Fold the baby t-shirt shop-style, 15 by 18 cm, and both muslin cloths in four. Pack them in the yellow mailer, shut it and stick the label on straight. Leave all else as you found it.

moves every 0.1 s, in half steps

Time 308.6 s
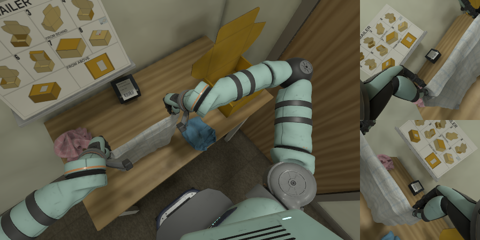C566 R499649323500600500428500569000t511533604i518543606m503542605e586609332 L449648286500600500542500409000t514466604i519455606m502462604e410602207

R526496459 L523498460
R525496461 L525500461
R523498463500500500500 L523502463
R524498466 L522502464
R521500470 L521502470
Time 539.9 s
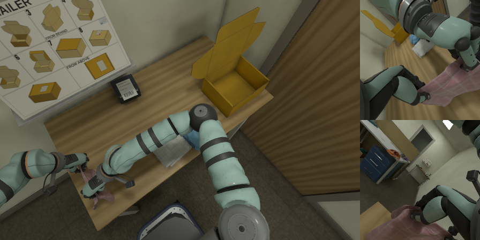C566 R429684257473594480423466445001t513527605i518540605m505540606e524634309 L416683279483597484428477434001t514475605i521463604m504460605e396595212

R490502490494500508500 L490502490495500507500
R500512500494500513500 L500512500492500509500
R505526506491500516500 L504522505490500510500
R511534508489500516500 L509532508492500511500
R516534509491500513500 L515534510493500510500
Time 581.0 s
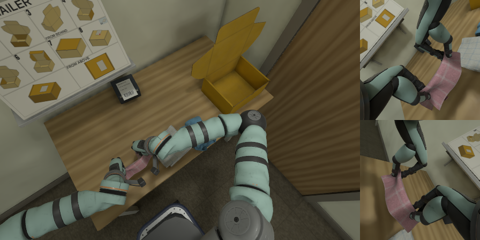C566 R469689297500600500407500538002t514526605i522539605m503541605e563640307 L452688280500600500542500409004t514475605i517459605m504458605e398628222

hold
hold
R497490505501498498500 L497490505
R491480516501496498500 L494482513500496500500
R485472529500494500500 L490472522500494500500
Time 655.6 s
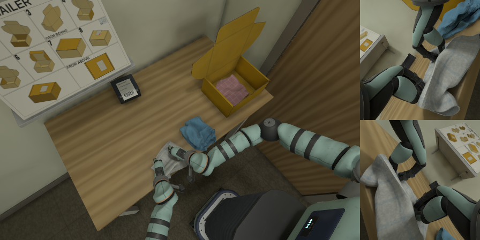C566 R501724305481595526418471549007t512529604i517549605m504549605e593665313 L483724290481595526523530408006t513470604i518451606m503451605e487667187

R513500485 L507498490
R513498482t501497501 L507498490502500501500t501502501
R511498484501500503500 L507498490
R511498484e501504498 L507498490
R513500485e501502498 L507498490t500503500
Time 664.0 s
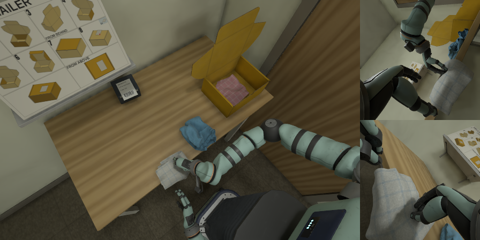C566 R507724293487597519413479544010t513526605i517549605m504549605e594667313 L506722256447545572500585447070t512502605i517420606m503419606e523690146

R491504513497504501500t502498500 L499500504
R490504515497506501500t501500500 L499500504
R489504516497506501500t501502500 L499502504
R489504516500506500500t500505500 L501500506
R490504515500506500500t500504500 L501500506
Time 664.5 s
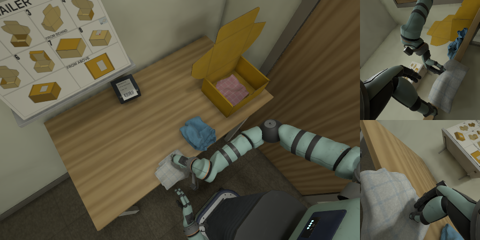C566 R504724296488598517415481549010t515526605i517549605m504549605e593666312 L506723257447545572500585447070t512502605i517420606m503419606e522691147

R490504515497504501500t499504500 L499500504
R491502516497504501500t499503499 L501500503
R490502515499506502500t499502499e490494498 L501500503
R490502515499506502500 L501500506
R491500513497506501500 L501500506
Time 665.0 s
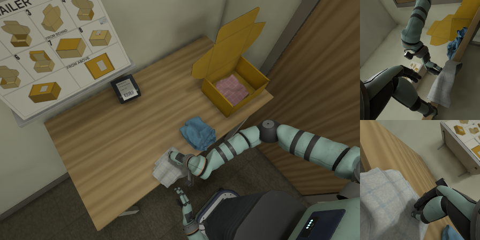C566 R501725299489598515417482553006t513531604i517549605m504549605e590665311 L506724259447545572500585447070t512502605i517420606m503419606e522691149

R491500513497506501500 L501500503
R491500513 L501500503
R492500511500504500500
R496500509498504499500t499499501 L501498503
hold
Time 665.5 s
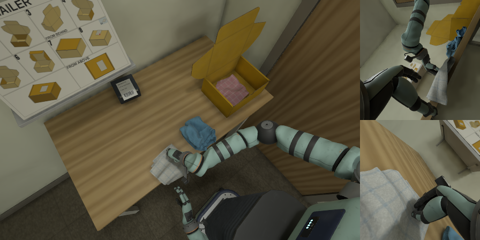C566 R499725302490599514419484557006t513530604i517549605m504549605e588664310 L505725259447545572500585447070t512502605i517420606m503419606e522692150

R501500503
hold
hold
Rt500499500
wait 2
L498482499495500497500t500495500i500504500m501505500
Rt500499500 L494464501489500492500t500490500i500509500m501511500
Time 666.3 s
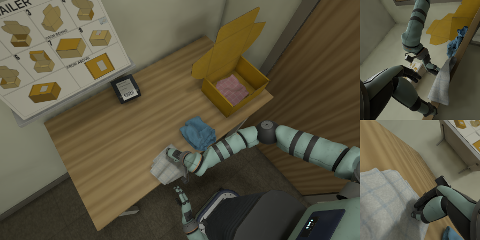C566 R498725302491599514419484557007t513530605i517549605m504549605e588664310 L505722259448548570502583445066t513500605i517421606m503421606e522691149

L488448504484500489500t500489500i500510500m500512500
L483436507480500486500t500490500i500510500m500512500e491484482
L480438511480500484500t500490500i500510500m500512500e472480495
L480450515478500482500t500490500i501510500m500512500e449476511
L476470520477500484500t500490500i501512500m500513500
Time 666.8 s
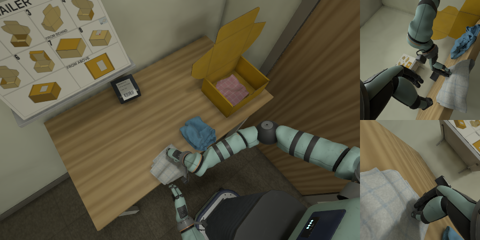C566 R498725302491599514419484557006t513530604i517549605m504549605e588664310 L499709262457568559514570430034t513485605i518437606m504440606e516686146

Rt500498500 L473486525477500484500t500490500i500514500m500513500
L466494532477500484500t500489500m500506500
L460500540475500483500t500490499i500508499m500505499
Rt500499501 L455502547475498483500t500497499m500503499
L455502551475498483500t501493498i500507498m500505499
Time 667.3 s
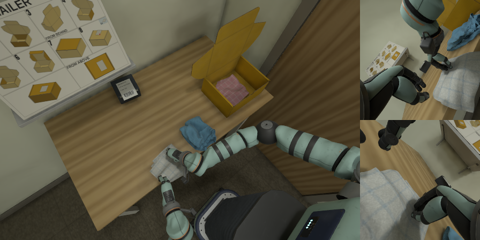C566 R498725302491599514419484557007t513529604i517549605m504549605e588664310 L488709272469585542524550417010t513473604i518451605m504450605e497677159

L459502549478498482500t500499500i500501500m499500500e445450572
L464504545478500482500t500495499i500503499m500501499e453452567
L470510540480500486500t501490497i499505498m500502499e471466560
L478520536485500490500t500501500i500499500m501500500e483482552
L482536529490500493500t500498500i500501500m500501500e495494545
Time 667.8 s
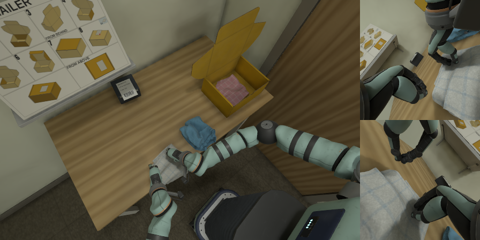C566 R498725302491599514419484557007t513530605i517549605m504549605e588664310 L479715283480594527530532410001t513467603i517455604m504452604e487667176

L486550524490500493500t500494498i500504499m500502499
L491544520492500494500t501490496i500507497m500504498
L495532514495500497500t500504502i500496501m500498501
L499516504
hold
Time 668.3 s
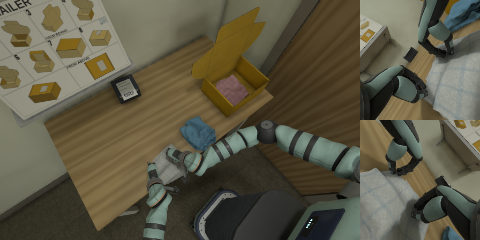C566 R498725302491599514419484557007t513530605i517549605m504549605e588664310 L477724286484596522531526409004t513469604i518452605m503452605e487668183

Lt500503501
hold
Rt500499500
hold
hold
L502498501
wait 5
Lt500501500
hold
hold
L501498503
Rt500498500 L498500506
L496498509t499501500
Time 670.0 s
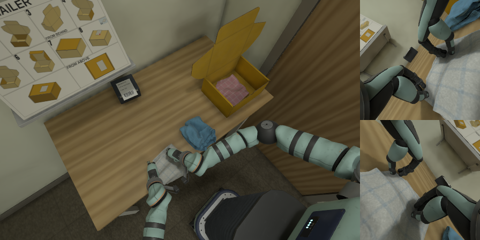C566 R498725302491599514419484557007t513529604i517549605m504549605e588664310 L476724287484596522531526409007t513470604i518451605m503451605e488668184

L496498512500498500500
L496498512
L496498512
L495498514
L495498514
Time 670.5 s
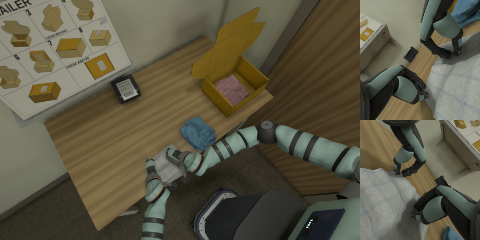C566 R498725302491599514419484557007t513529604i517549605m504549605e588664310 L474724291484596522531526409007t512471604i518451605m503451605e488668188

L495498514t501500500
L496498512
L498500510
Rt499499501 L499498509
L499498504
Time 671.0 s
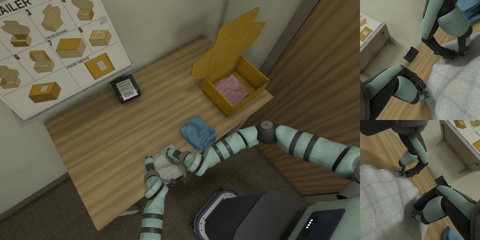C566 R498725302491599514419484557007t513530604i517549605m504549605e588664310 L473724293484596522531526409007t513471604i518451605m503451605e488668191

hold
hold
hold
Rt500498501 L501480498t500507500i500493500m500494500
L503462495502500504500t500514500i500488500m500488500
L510452490505500506500t500518500i500483500m500484500
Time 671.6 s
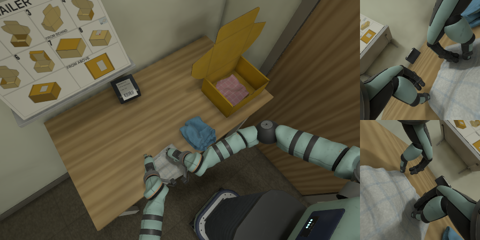C566 R498724302491599514419484557007t513530605i517549605m504549605e588664310 L473721293483596523531527409017t513476604i518446605m503446605e487666190

L517450483508500506500t500518500i500482500m500482500
L524460473515502510500t500518500i500481500m500481500
Rt500498500 L533474462523502516500t500513500i500486500m500486500
L543482452526500518500m500491500e532546430
L550486445525500520500e540548425
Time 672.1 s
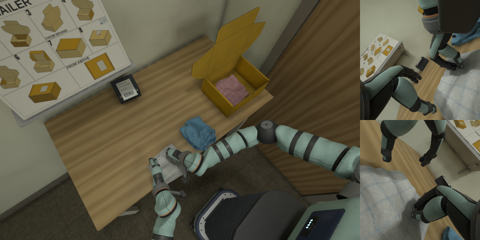C566 R498724302491599514419484557007t513530605i517549605m504549605e588664310 L480711285472588538526545415063t513499605i518422605m503423605e490673175

L553490444523502519500e553552424
L552494446525502517500e565554428
L549502451526500518500e576554433
L545512456526500518500
L545522460526500518500
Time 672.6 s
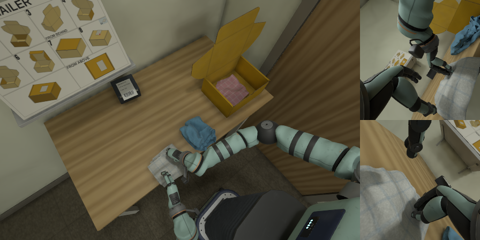C566 R498725302491599514419484557007t513530605i517549605m504549605e588664310 L494711271457569558515569429066t513500604i518422605m503421605e509686156

L545532463525500520500e617554457
L544546465525500520500e597536470
L543554466523500519500e552516485
L539546476520502514500e515504496
L527532485515502510500
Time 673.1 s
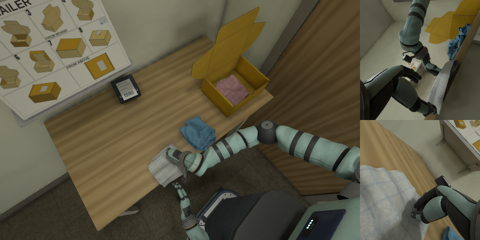C566 R498725302490599514419484557007t513530605i517549605m504549605e588664310 L504721263448549569503583444066t513500604i518422605m503421605e528694150

L515516493
L507502497502500501500
hold
hold
L500498500t500503500i500497500m500498500
L499502502t500505500i500495500m500496500
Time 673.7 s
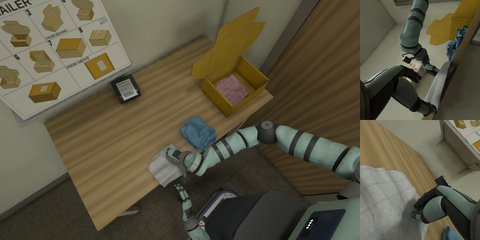C566 R498725302491599514419484557007t513530605i517549605m504549605e588664310 L505724262447546571501585447067t513500604i518421605m503421605e528694150

L498506506t500504500i500496500
L498506506
L497506505
L497506505500502500500
L497506505
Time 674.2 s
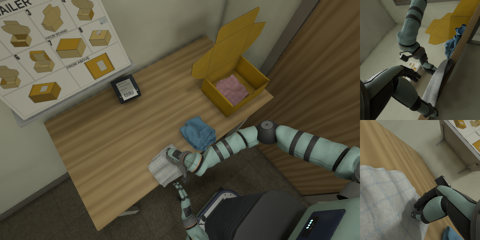C566 R498725302491599514419484557007t513530605i517549605m504549605e588664310 L504726264447546571501585447074t513504604i518417605m503417605e527695153

L497504505
L495504507
L495506507
L497506505
L495504507
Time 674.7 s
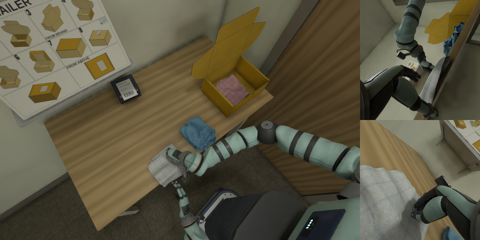C566 R498725302491599514419484557007t513530605i517549605m504549605e588664310 L503728265447546572501585447075t513504604i518417605m503417605e526695155

L497500508
L497500508
L494500508
L494500508
Rt499497500 L494500508
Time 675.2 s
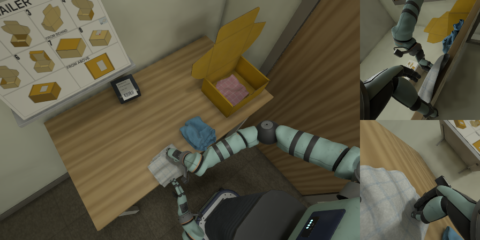C566 R498725302491599514419484557007t513530605i517549605m504549605e588664310 L501729267447546572501585447075t513504604i518417605m503417605e525696157

L494500508
L494498508
L494496508
L496496509
L496496509
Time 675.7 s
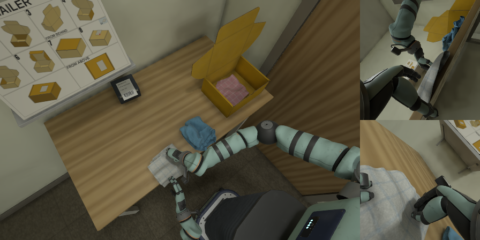C566 R498725302491599514419484557007t513529604i517549605m504549605e588664310 L499729270447546572501585447075t513504604i518417605m503417605e524696160

Rt500498501 L494498508
L494498508
L494496508
L494496508
L494498508
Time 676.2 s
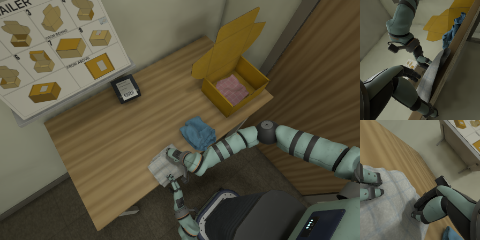C566 R498725302491599514419484557007t513529604i517549605m504549605e588664310 L497729272447546572501585447075t513504604i518417605m503417605e522696162

L496498509
Rt500498501 L496496509
L494496508
L494498508
L496498509
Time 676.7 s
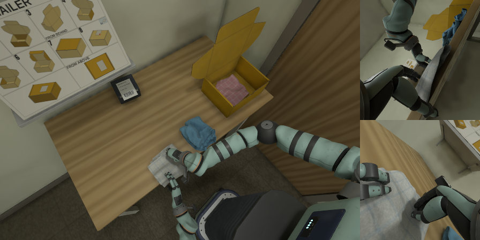C566 R498725302491599514419484557007t513530605i517549605m504549605e588664310 L495729274447546572501585447075t513504604i518417605m503417605e521696165

L497496508
L498496503
hold
hold
Lt500499500i500502500m500501500
L501494498t500495500i500506500m500505500
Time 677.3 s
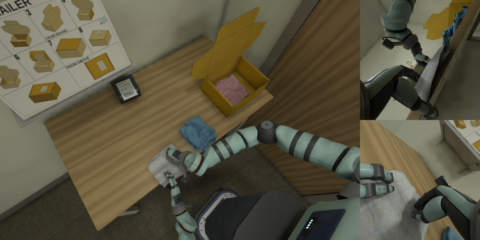C566 R498725302491599514419484557007t513530605i517549605m504549605e588664310 L494729275447546572501585447074t513504604i518417605m503417605e521696166

L502490497
L502488497t500495500i500505500m500505500
L501490496t500496500i500505500m500505500
Rt500498500 L502490494t500495500i500506500m500505500
L502490494t500495500i500505500m500505500
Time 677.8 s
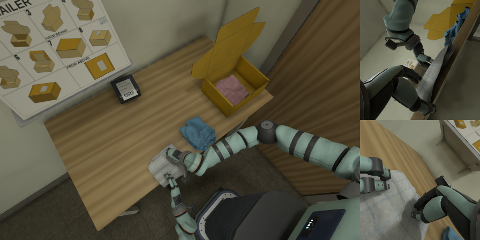C566 R498725302491599514419484557007t513530605i517549605m504549605e588664310 L494727274447546572501584447059t513497605i518426605m503425605e521695164

L502490494t500495500i500505500m500505500
L502490494502500501500t500496500i500505500m500505500
L502492494t500496500i500505500m500505500
L502492494t500496500i500505500m500505500
L502492494t500496500i500505500m500505500
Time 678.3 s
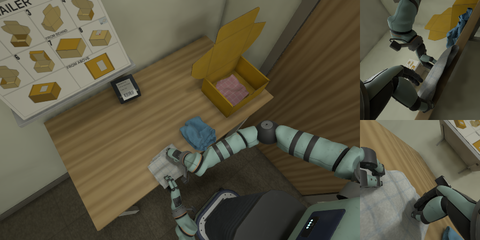C566 R498725302491599514419484557007t513529604i517549605m504549605e588664310 L494725272447545572500585447046t513491605i518433605m503432605e521695161

L503494492t500496500i500505500m500505500
L501494491t500496500i500505500m500505500
L500494493t500496500i500505500m500505500
L502496494t500496500i500505500m500505500
Lt500496500i500505500m500505500
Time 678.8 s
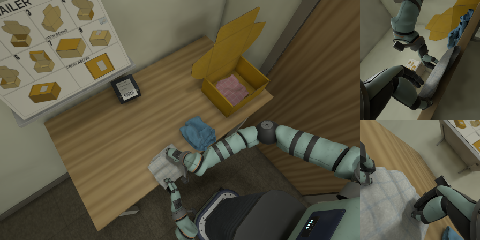C566 R498725302491599514419484557007t513529604i517549605m504549605e588664310 L494725270447545572501585447033t513486605i518441605m503440605e521694159

Lt500495500i500505500m500505500
L502496501t500495500i500505500m500505500
Lt500495500i500505500m500505500
Lt500495500i500505500m500505500
Lt500495500i500505500m500505500
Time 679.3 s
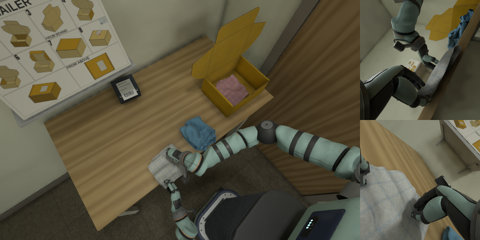C566 R498725302491599514419484557007t513529604i517549605m504549605e588664310 L494725270447545572500585447019t513479605i518448605m504447606e521694159

Lt500495500i500505500m500506500
Rt499499501 Lt500495500i500505500m500506500
Lt500495500i500505500m500506500
Lt500494500i500506500m500506500
Lt500494500i500506500m500506500
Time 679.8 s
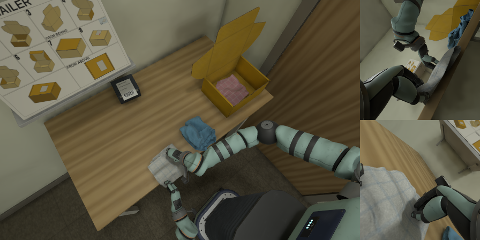C566 R498725302491599514419484557006t512530605i517549605m504549605e588664310 L494724270447545572500585447005t513472605i518455606m504455606e521694159

Rt500498500 Lt500494500i500506499m500506500
Lt500494499i500505498m500506499
Lt500493500m500505499
Lt500493498m500504498
Lt501486496i499506498m501506497
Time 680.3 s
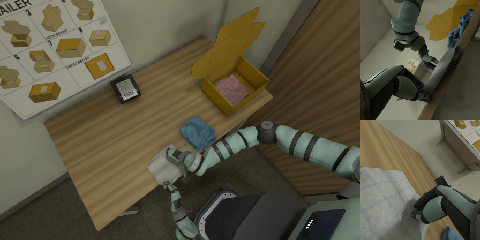C566 R498725302491599514419484557007t513530604i517549605m504549605e588664310 L494724270447545572500585447000t513471606i518460605m503459607e521694159

Lt501480493i499510496m501508496
Lt501479493m501508496
hold
hold
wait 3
L502488501
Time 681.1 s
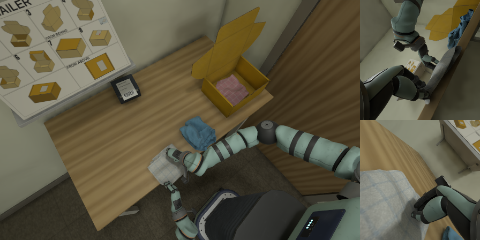C566 R498725302491599514419484557007t513530604i517549605m504549605e588664310 L494724270447545572500585447000t514470606i522461605m503461606e521694159

L503478502498500499500
L503468507
L502462508497500498500
L502460511495500497500
L501460516495500497500e522510503
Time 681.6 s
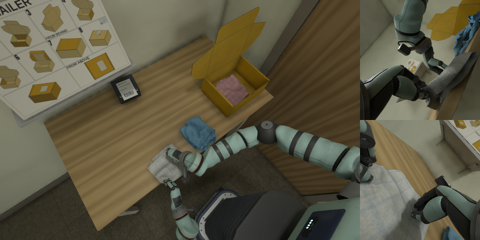C566 R498725302491599514419484557007t513530604i517549605m504549605e588664310 L494716273448549570503583444000t514470606i522461605m503461606e522694158

L501462520495500497500e526514511
L502464521495500497500e521514515
L504470519495500497500e513510516
Rt500498501 L504476515e505504513
L502486508e502502508
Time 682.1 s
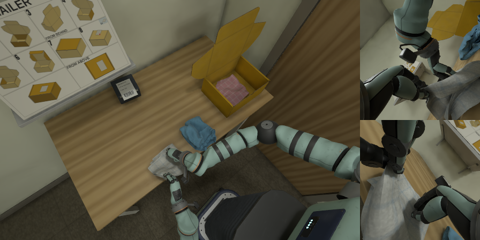C566 R498725302491599514419484557007t513529604i517549605m504549605e588664310 L494709277450553568505581441000t514470606i522461605m503461606e527697161

hold
hold
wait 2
R506500499 L505498496
R508500496502498501500 L507498493498500499500
R510500492 L508498491
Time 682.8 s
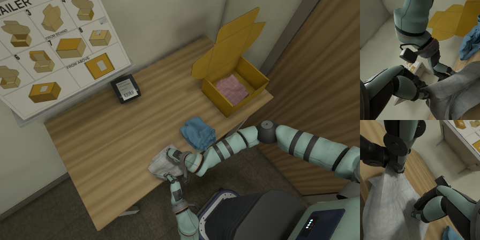C566 R499725302490599514419484557006t513530605i517549605m504549605e589664310 L494709277450553568505581441000t514470606i522461605m503461606e527697160

R511500488500496500500 L511498488
R512500486500496500500 L510498485
R513500485500496500500t500496501 L511498484498500499500
R513500485500496500500t500495501 L512498486
R514500488500496500500 L512498486
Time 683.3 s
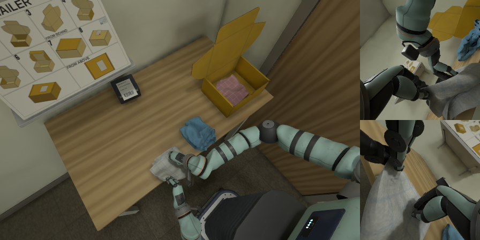C566 R502725298490598514417484554005t512531604i517549605m504549605e591665311 L497709273450554568506580440000t514470606i522461605m503461606e529697157

R514500488500496500500 L510498485
R514500488500496500500t500495501 L510498485498500499500
R513500485500496500500t501494501 L512498486
R513500485501496498500e502498504 L512500486
R512500486501496498500 L510500485
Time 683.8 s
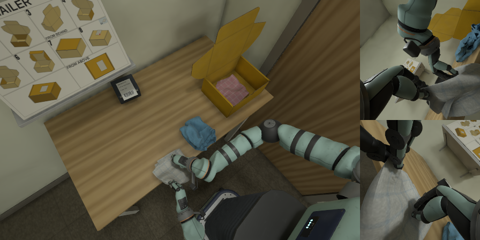C566 R505725295490598514415484550006t512530604i517549605m504549605e593666312 L500709269451555567507579440000t514470606i522461605m503461606e531697153

R511500488500496500500 L509498487498500499500
R512500489 L508498489
R510500492500498500500 L507498493
R505500496 L505496496
hold
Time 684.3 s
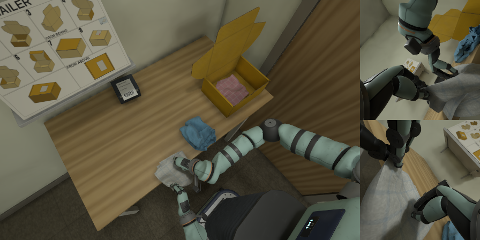C566 R507725292490598514414484548007t513529604i517549605m504549605e594667313 L501710267451556567507579439000t514470606i522461605m503461606e533696151

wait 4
Rt501496501
hold
hold
hold
R499500502 L499498502
R495500507500502500500 L495498507
R493500510 L495496511497500501500
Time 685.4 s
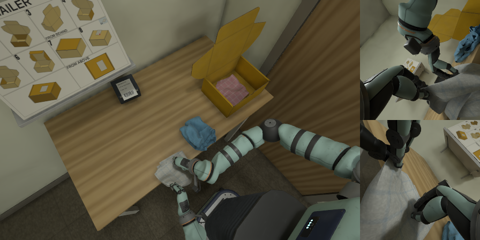C566 R506724293490599514414484549009t513527605i517549605m504549605e593666313 L501709268451556567507579439000t514470606i522461605m503461606e532696151

R490500515501504503500t501499500 L493496514
R489502516501504503500t501500500 L490496515
R490502518500504500500t501502500 L490496515
R490502518500504500500t500502500 L490496515498498499500
R489502516501504503500t500503500 L490496515e477496516
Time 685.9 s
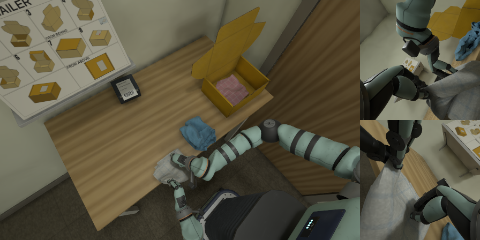C566 R503724297490599514416484552010t514527605i517549605m504549605e592666312 L498709271451557566508578438000t514470606i522461605m503461606e528696155

R489500516501504503500 L491496516e478494514
R489500516500504500500t500503500 L491496516498500499500e484498516
R490500515500504500500 L493496514
R490500515501504503500t499501499 L491496513
R490500515501504503500 L491494513
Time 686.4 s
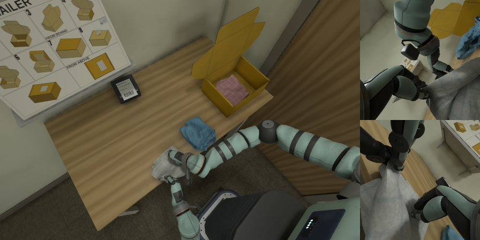C566 R500724300490598514418483555006t514530605i517549605m504549605e590665311 L495709276451558565508577437000t514470606i522461605m503461606e524696159

R491500516499504502500 L493494514498500499500
R491498513500504500500t499500500 L494496513
R493498510 L494498508
hold
hold
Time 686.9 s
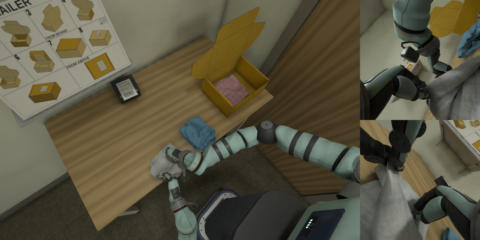C566 R498725303490598514419484557006t512530604i517549605m504549605e588664310 L493709278451559565509577437000t514470606i522461605m503461606e522695162

L503496499
hold
Rt500499500
R502496501499498502500
R501486503496488499500e503482517
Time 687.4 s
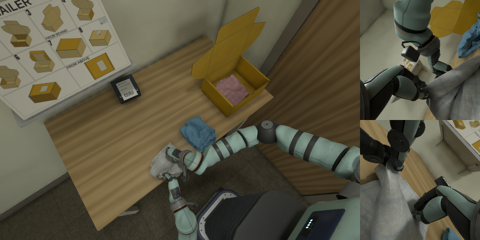C566 R498724303489598514419484556006t512530604i517549605m504549605e589664310 L493709278451559565509577437000t514470606i522461605m503461606e522695162

R498474503492478497500t500499501e505468528
R499468502490474498500e507464529
R499470502490476498500
R499478502493484500500t500501500
hold
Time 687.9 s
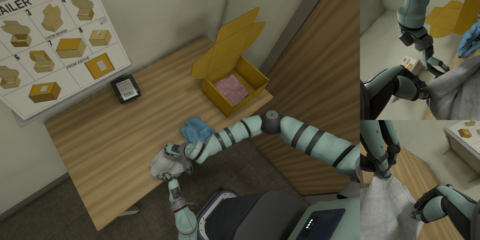C566 R497718304490599504409489540007t512529605i517549605m504549605e590656317 L493709278451559564509577437000t514470606i522461605m503461606e522695162

hold
hold
R501498498501494498500t500498500i500502500m500502500
R499496497501486498500t500492500i500508500m500508500
R497496498499480497500t500487500i500513500m500513500
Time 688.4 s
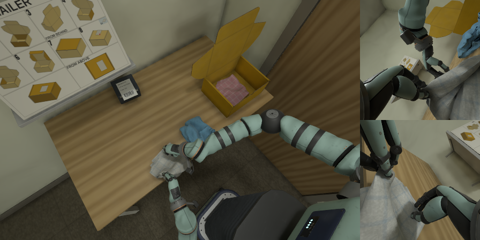C566 R496718303491599504406490533014t512526605i518553605m503553605e590655317 L493709278451559565509577437000t514470606i522461605m503461606e522695162

R495498497499474497500t500483500i500517500m500516500
R493498495501472496500t500481499i500519500m500518500
R493496495499472494500t500483499i500516500m500516500
R493496495498472496500
R493496495499470497500
